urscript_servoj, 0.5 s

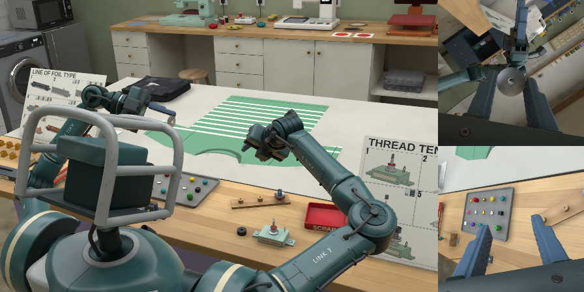R joints 104 36 -80 89 -82 57 47, 578 -38 208, 48 62 -62, 33 -78 -53, 48. L joints 82 52 -37 95 -54 71 105, 464 155 320, 21 -93 -29, 68 -6 73, 32. Torso joints 297. Base. Camera -444 -488 764, 79 43 -43, 46 -89 -6
servoj([1.8185, 0.6213, -1.3963, 1.5570, -1.4360, 0.9873, 0.8224]) # right
rq_move(145) # right
servoj([1.4384, 0.9133, -0.6524, 1.6628, -0.9400, 1.2475, 1.8340]) # left
rq_move(181) # left
set_torso([0.297])
set_base([0.000, 0.000, 0.0000])

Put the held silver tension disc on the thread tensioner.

servoj([1.7222, 0.7490, -1.2290, 1.7702, -1.3606, 0.7244, 0.8369]) # right
servoj([1.4523, 0.9196, -0.6894, 1.7888, -1.0022, 1.0441, 2.1076]) # left
rq_move(195) # left
set_base([0.000, 0.000, 0.0001])
